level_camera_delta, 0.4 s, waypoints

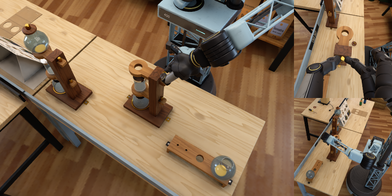R 63 734 561, -48 82 33, 50 -6 87, 9, tips 0 -18 176, 30 94 177, 0 14 178, -30 95 176. Camera 1116, -2 86 52, 100 2 0

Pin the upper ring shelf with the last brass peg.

R497509502500500501491t500507497i500500500m500488495r500500500
